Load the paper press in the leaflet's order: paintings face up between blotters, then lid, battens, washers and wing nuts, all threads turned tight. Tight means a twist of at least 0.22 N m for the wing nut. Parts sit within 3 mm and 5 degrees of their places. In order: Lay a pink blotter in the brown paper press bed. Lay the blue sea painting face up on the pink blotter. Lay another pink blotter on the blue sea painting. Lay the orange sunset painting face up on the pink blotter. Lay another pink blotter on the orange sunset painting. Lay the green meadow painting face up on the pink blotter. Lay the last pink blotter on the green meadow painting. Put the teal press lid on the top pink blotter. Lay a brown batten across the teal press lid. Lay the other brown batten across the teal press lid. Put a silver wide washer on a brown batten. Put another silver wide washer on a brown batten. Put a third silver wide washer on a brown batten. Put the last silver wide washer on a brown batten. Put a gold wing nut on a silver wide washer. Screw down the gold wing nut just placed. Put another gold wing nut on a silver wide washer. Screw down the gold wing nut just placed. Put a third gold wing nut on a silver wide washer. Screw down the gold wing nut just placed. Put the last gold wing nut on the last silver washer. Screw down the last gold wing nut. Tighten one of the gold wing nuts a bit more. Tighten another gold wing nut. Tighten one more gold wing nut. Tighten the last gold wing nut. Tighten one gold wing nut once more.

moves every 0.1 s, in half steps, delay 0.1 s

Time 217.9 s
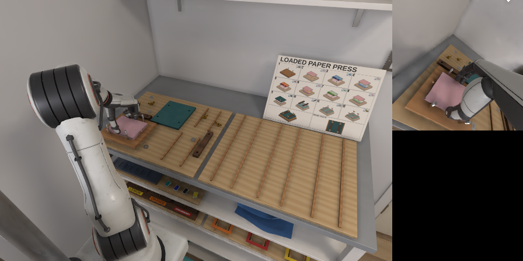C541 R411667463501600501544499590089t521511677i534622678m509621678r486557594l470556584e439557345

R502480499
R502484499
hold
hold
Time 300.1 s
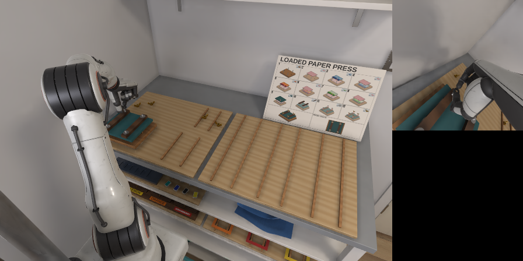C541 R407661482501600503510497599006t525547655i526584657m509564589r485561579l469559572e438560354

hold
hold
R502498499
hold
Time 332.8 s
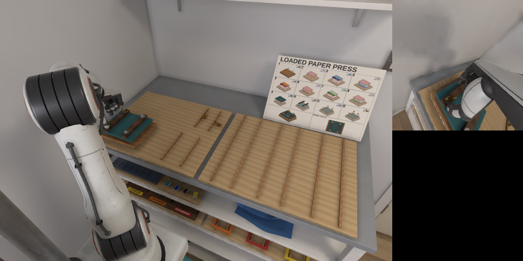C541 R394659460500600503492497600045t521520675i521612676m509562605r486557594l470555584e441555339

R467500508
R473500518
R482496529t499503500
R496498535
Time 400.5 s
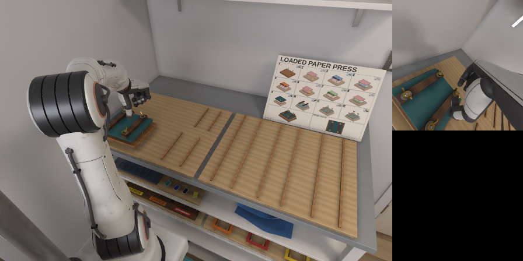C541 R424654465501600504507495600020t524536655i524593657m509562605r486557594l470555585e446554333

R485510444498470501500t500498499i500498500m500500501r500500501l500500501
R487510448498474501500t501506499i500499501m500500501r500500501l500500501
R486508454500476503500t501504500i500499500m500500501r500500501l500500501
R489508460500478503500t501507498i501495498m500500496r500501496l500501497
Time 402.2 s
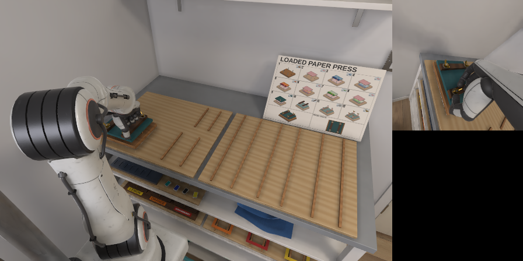C541 R417665444499600504468496595014t524542654i524592656m509562605r486557594l470556585e448554321

hold
Rt500503500i501495500
Ri501495500
Rt500502500i501495500
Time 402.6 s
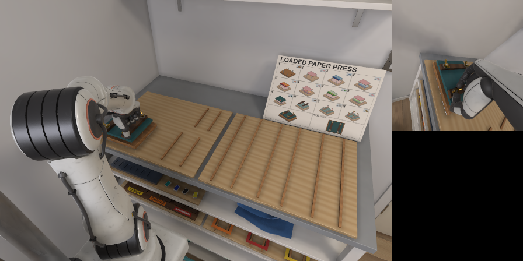C541 R417665444499600504468496595006t524547654i525586657m509561605r486557594l470556585e448554321

Rt500503500i500495500
Rt500503500i500495500
Rt500499500i500499500
Rt501502498i501497497m500500499r500500498l500500498
Rt501506497i501494496m500500495r500500496l501500496
Rt501508497i501492496r500500496l501501496
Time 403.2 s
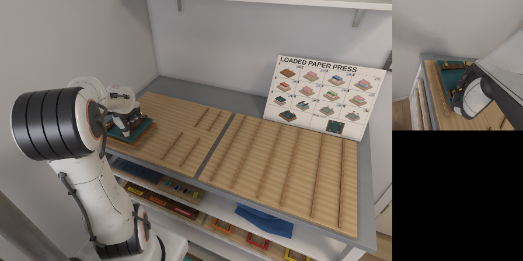C541 R417665444499600504468496595002t524548654i526582657m509562605r486557593l470556584e448554321

Rt501504499i501495498m500500495r500500496l501501496
R502500499i501496498m500500496r500500496l501501496
Ri501495497m500500496r500501496
Rt500502499i500497498m500500496r500501496l500501497
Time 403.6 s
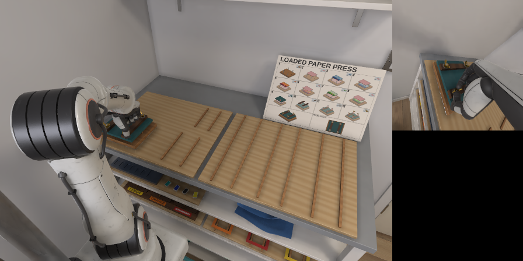C541 R417665444498600504468496595001t524549654i526581656m509562598r486557588l470557579e448554321

Rm500500496r500501496l500501497
R502500499500502500500m500500496r499501496l500501497
R502500499500510500500m500501497l500501497
R503500497500520500500m500502498r499502498
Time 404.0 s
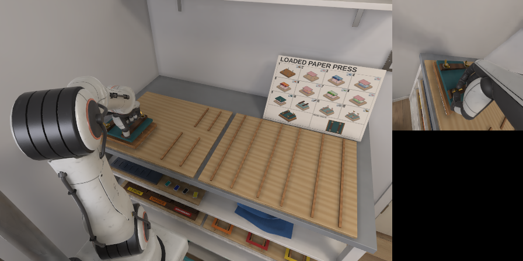C541 R417665444498600504469496595001t524549654i526581656m509562593r486558583l470558575e448554321

R502500496500524500500
R502500496502526499500m500501499r500502499
R503500497500526500500t502504499i501495498
R503500497500528500500t502505498i501494497m500500499r500501499
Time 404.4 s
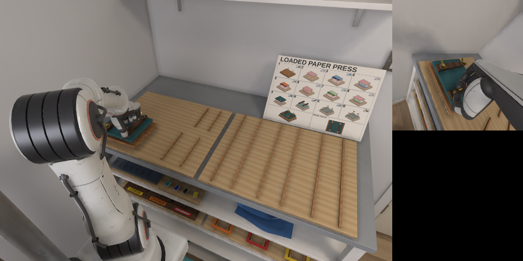C541 R417665443499600504485496599003t523549654i526582656m509564590r486560581l469559573e449554320

R503500497500532500500t502506498i501493497
R502500496500538500500t502507498i501492497m500500499
R502500496500544500500t502507497
R503500497499552498500t503507497i502492496
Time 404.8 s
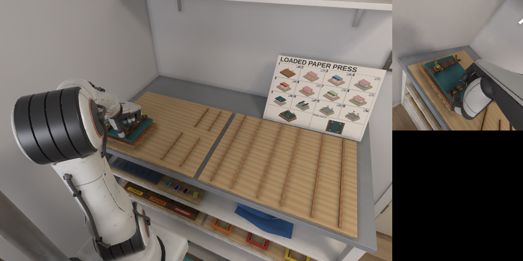C541 R417665443500600504509496600002t523549654i526582656m509564589r486561580l469559573e449554320

R503500497499556498500
R502500496502554499500
R502500496500550500500t503507497i500493497r500501499l500501499
R502500496497544500500t504506498i500494497
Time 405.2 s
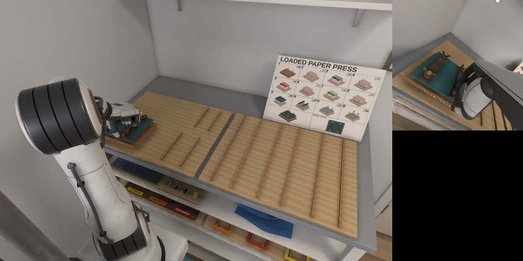C541 R417665443502600505547495588003t522549654i527581656m509564589r486561580l469559573e446554326

R502500496499540498500t504507497i500493496
R503500495499538498500t505508497i501492496
R503500495498538501500
R502500493498538501500
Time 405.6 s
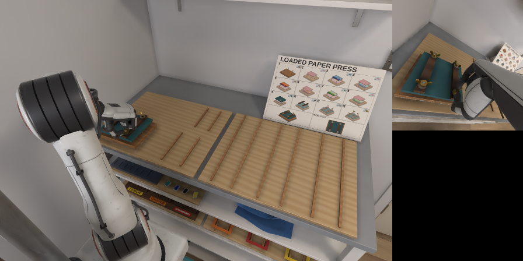C541 R417665443503600504571495570003t522548654i526581656m509564589r486561579l469560572e442555334

R502500493497538500500
R502500493497538500500t504509497i501491496
R502500493498536501500
R502500493498528501500
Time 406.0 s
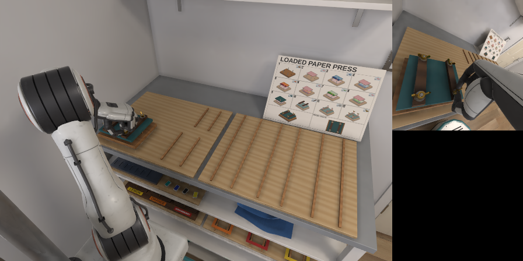C541 R417665443504600502588495548003t520548654i526581657m509564589r486561579l469560572e437556342

R502500493498520501500
R501500492498516501500
R501500492497514500500
R501500492497514500500
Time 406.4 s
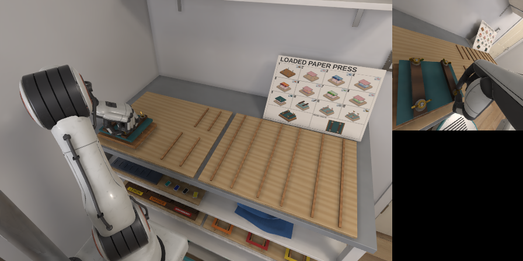C541 R417665443504600502594496533003t518548655i526581657m509564589r486561579l469560572e435558346

R502500490498514501500
R502500490498514501500
R501500492498516501500
R501500492498516501500
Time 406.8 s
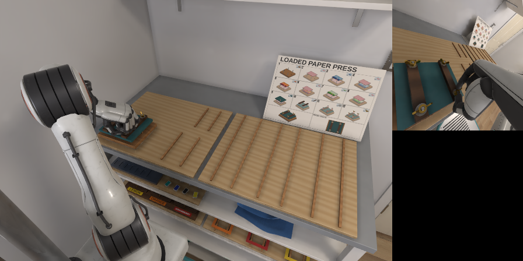C541 R417665443504600502597495525003t517548655i526581657m509564589r486561579l469560572e433558348

R501500492498516501500
R501500492498514501500
R501500492498514501500
R501500492498516501500
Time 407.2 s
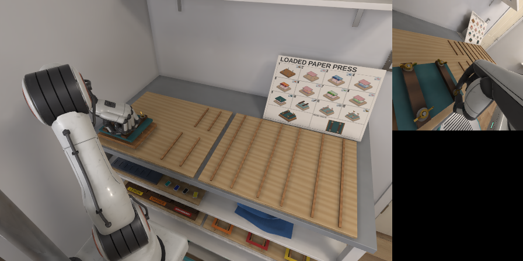C541 R417665443504600501599496516003t517548654i526581657m509564589r486561579l469560572e432559350

R499500490497516500500
R499500490497516500500
R499500490498516501500
R499500490498516501500
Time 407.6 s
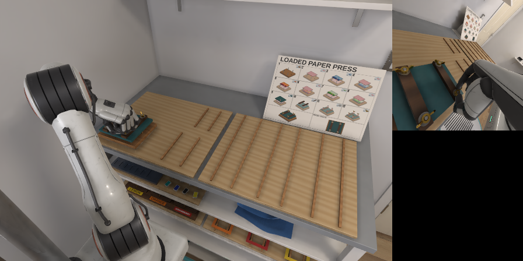C541 R417665443505600501600495507003t516548654i526581657m509564589r486561579l469560572e430561353

R499500490498516501500
R499500490498516501500
R499500490498516501500
R500498497500500500500
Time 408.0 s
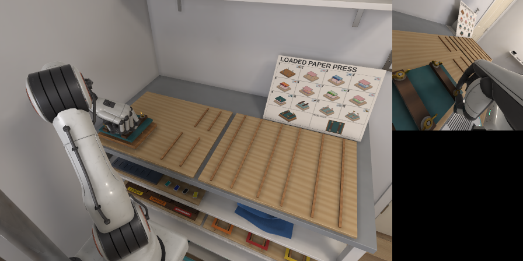C541 R417665443505600501600495498003t515548654i526581657m509564589r486561579l469560572e429562355

hold
hold
hold
hold
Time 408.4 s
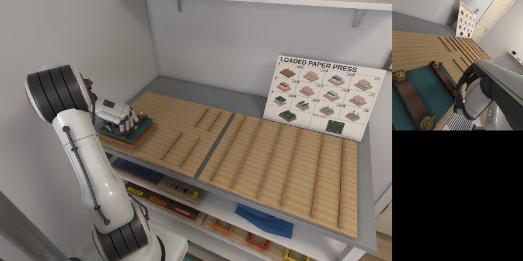C541 R417665443505600501600495499003t516548654i526581657m509564589r486561579l469560572e429562355

R499498493497488503500t509511496i502490495
R499500490495474504500t508508497i501493496m500500502r500499502l501499502
R499500490497470503500t507502498i500501498m500499508l502497506
R499498493498472501500t505495501i499509500m499498512r500495509l501498507
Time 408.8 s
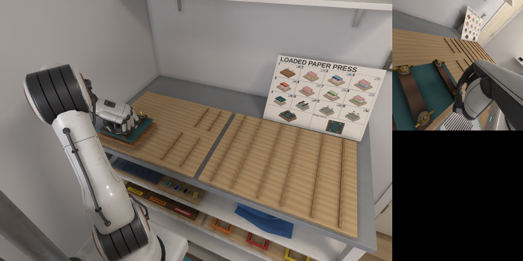C541 R417665443504600500599496512003t518548654i526581657m509564591r486561581l469559573e431560352

R499498493498476501500t505493501i499510500m500499507r500498507l501498509
R502494496500482503500t505493502i499510501m500500503r500499505
R501478502501488502500t502497500i499504500m500500503r500500503l501498504
R501464507500490500500i499500500m500500506r500500503l500499502
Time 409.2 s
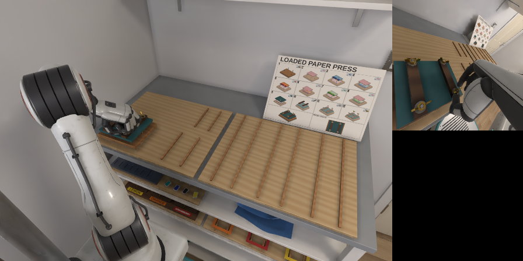C541 R417664442503600500596497528015t525541655i525592657m509562600r486558589l470556583e434558347

R495466525500476500500i500499500r500500503
R494476545500456500500i500499500r500500503
R492486555500446500500t500501500
R490492559501444502500
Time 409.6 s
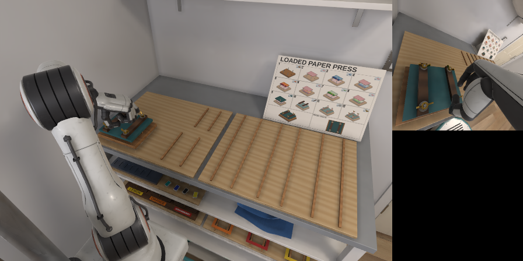C541 R416658449503600500586497551015t525541655i524592657m509562606r486557593l469555584e436557344

R489494560501442502500
R492494560503442503500
R490494559504442502500
R490492559504442502500
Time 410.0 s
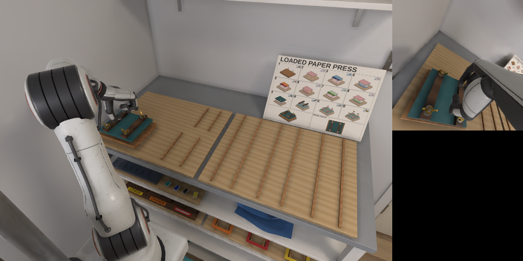C541 R413657463503600500556498583014t525542655i524592657m509562606r486557593l470555584e438557344

R491494556503442503500
R492494552503442503500
R494494542504448502500
R495494536505452503500
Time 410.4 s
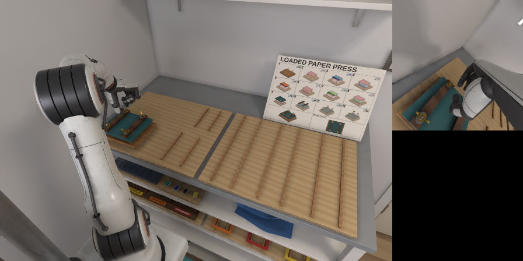C541 R411657475502600501516499599014t525542655i524592657m509562606r486557593l470555584e440557347

R495494531504456505500
R498494528503460503500
R498496523503462503500
R497496518503464503500
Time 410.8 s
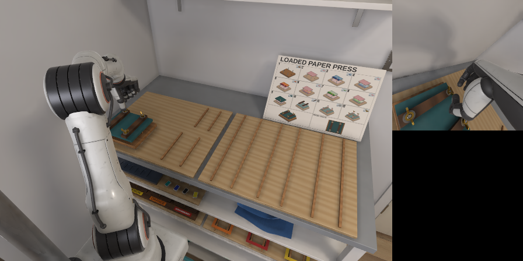C541 R409656482501600502483498598014t525542655i524592657m509562606r486557593l470555584e441559352

R498496515501462502500
R498496515500460503500
R496496514500458503500
R496496511500454503500
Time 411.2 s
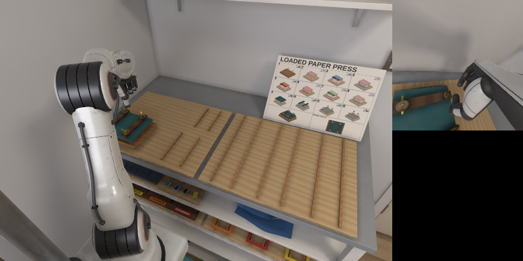C541 R409656485500600502455498589014t525542655i524592657m509562606r486557593l470555584e443561358

R495496510500450503500
R497496505500446503500
R498496501500444503500
R497496497500442503500
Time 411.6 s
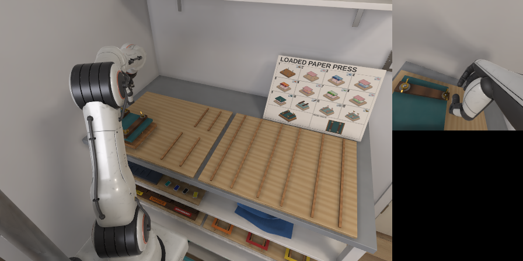C541 R408655487500600502424498565014t525542655i524592657m509562606r486557593l470555584e445565367

R496496493498442504500
R497496487497442503500
R498496486498442501500
R498498486498442501500
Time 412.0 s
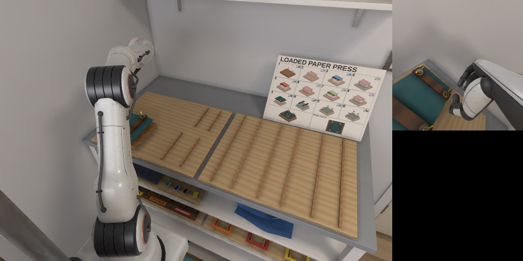C541 R407654486498600502403497526014t525542655i524592657m509562606r486557593l470555584e446572378

R498498486497442500500
R498500486496442501500
R498504486496444501500
R498516489496454498500
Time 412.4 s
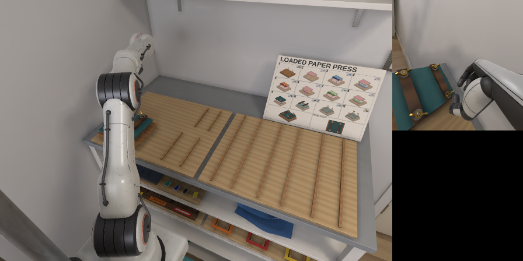C541 R406654483497600501402497482014t525542655i524592657m509562606r486557593l470555584e445582389

R496526490496466498500
R498536491497482500500
R500542494
R502534496
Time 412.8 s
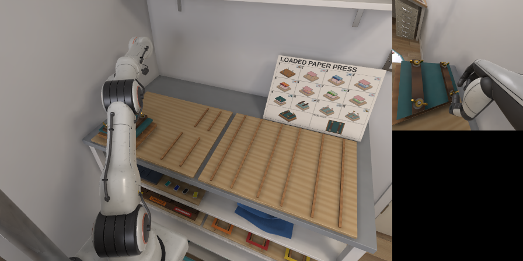C541 R406661482497600500408497462014t525542655i524592657m509562606r486557593l470555584e444592396

R500522497t499503500i500497500
R500508497t500504500i501495500
R500502497t500504500i501495500
Rt500503500i501495500
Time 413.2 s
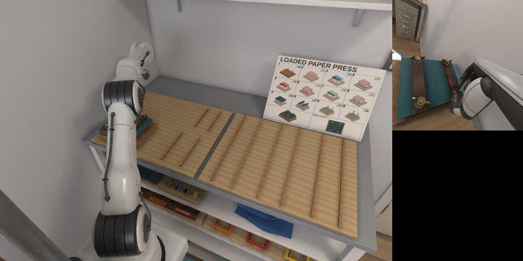C541 R405665482497600499408497462009t525545655i525588657m509562606r486557593l470555584e444593397

Rt500502500i500495500
Rt500502500i500495500
Rt500498500i500495500
Ri501495500
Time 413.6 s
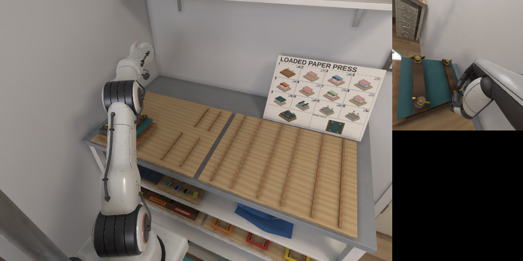C541 R405665482497600499408497462004t524547655i525583657m509562606r486557593l470555584e444593397

Rt500500499i500499499
Rt500505498i500497498m500500498r500500499l501500499
Rt501508497i501494496m500499495r500500496l501501496
hold
Rt501506498m500500495r500500496l501501496
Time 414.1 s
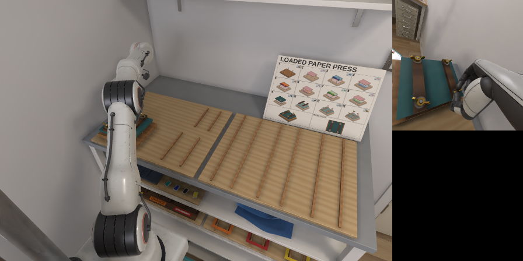C541 R405665482497600499408497462001t524548654i526580656m509561602r486557591l470556582e444593397

Rm500500495r500500496l501501497
Rt501506498m500500496r500500496l501501497
Ri501494498m500500496r499501496l500501497
Rt501506498m500500496r499501496l500501497
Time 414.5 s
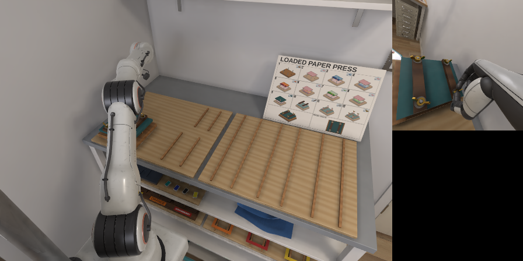C541 R405665482497600499408497462001t524549654i526580656m510561596r486557586l470557577e444593397

R503498497500504500500m500500496r500501496l500501497
R502498499500516500500m500501496r500501497l500501497
R502498499500532500500t501507497r500502497
R503498497500544500500i501493497m500502498l500501498
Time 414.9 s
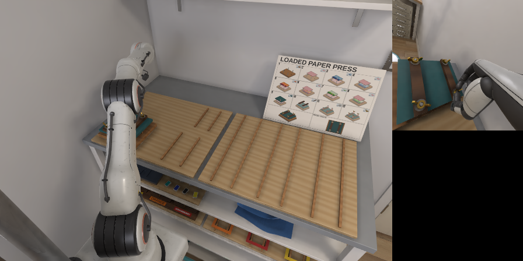C541 R405665482497600499405497470001t523548654i526580656m510562591r486559581l469559573e444591396

R503498500503552500500t503509497r499502499
R503498500503560500500i502492496r499502499
R504498502503564500500t506511496i501491496
R506498500503562500500t506511496i501491496m500500499
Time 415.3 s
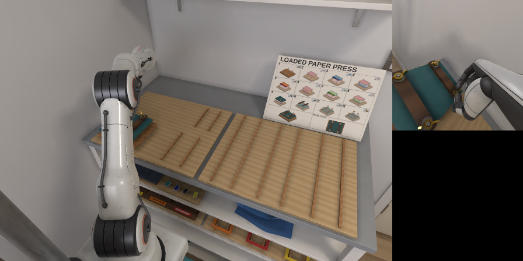C541 R406665482497600499401497510003t519548654i527580656m510564589r486561579l469560572e446579385

R506498500504556499500
R506498500504548499500
R506498500503540500500
R506500500503530500500
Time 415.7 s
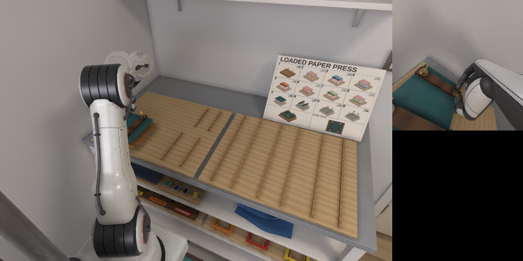C541 R406665482497600501411497546003t516548654i526580657m510564589r486561579l469560572e446569374

R506498500503520497500
R507498502503514497500
R507500502502514499500
R502498499500496500500
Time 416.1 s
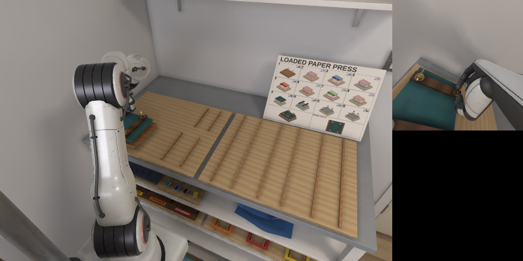C541 R406665482497600501418497558002t514548654i527580657m510564589r486561579l469560572e445566369

R502498499500492500500
hold
hold
hold
R506498500502486499500t509510497i501492496m500500501r500500501l500500501
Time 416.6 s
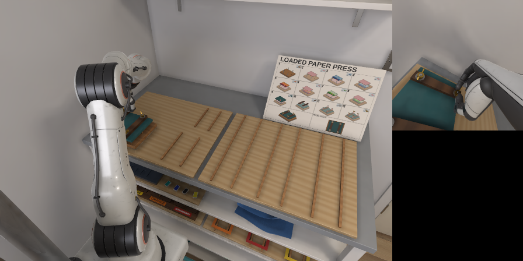C541 R405665482497600501417497555002t515548654i526580657m510564589r486561579l469560572e445567370

R507498502503472497500t508504498i500499498m499499507r500500504l501499502
R507500502503466497500t506497500i498508499m499501510r501495507l501498506
R504498502502466499500t505494501i498511500m500499513r500497511l501497506
R503496503500472500500t506493502i498511501m500499509r500498509
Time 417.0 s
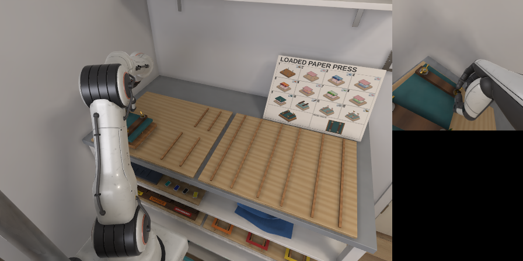C541 R406665482497600502408497539003t518548654i526582656m509563595r486559584l469558575e446570374

R502494499500480500500t506495501i499508501m500498506l500499502
R502478496500488500500t503498500i500502500m500500502r500500503l500500502
R508462493t500500499i500499500m500500501l500500502
R534458481l501500502
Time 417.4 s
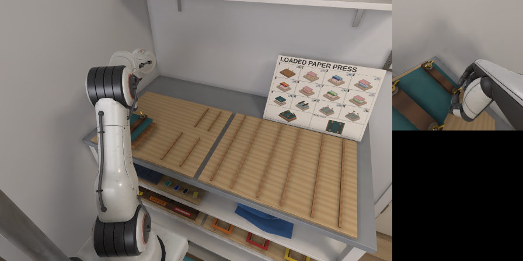C541 R406664482497600502403497524016t525541655i524594657m509562605r486557593l469556580e446573378

R563462466l501500502
R582470457l500500503
R587482456498498501500l500500502
R573504462
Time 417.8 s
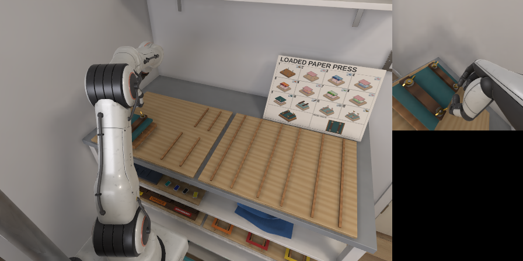C541 R418656477497600502403497524014t524541654i524592657m509562605r486557594l470556583e450568372

R549522474l501499501
R525536486
R510538494
R502532496
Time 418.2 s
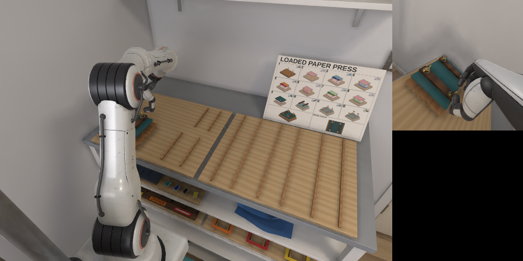C541 R429659472496600502403496523014t524542654i524592657m509562605r486557594l470555585e454567369

R500522497
hold
hold
hold
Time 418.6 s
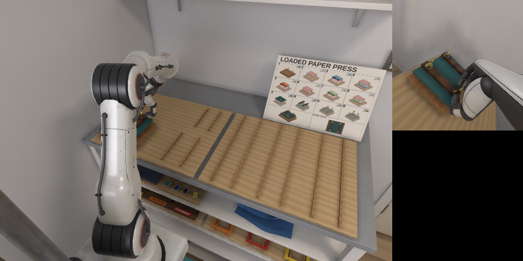C541 R430665471497600501403497523014t524542654i524592657m509562605r486557594l470555585e454568371

R500498497t500504500i501495500
hold
Rt500504500i500495500
Ri500495500
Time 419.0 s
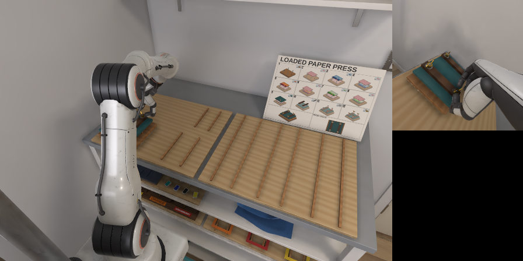C541 R430665471497600501403497523009t524544654i525588657m509562605r486557594l470555585e454568371

Rt500502500i500495500
Rt500502500i501494500
Rt500503500i501494500
Rt500504500i500499499
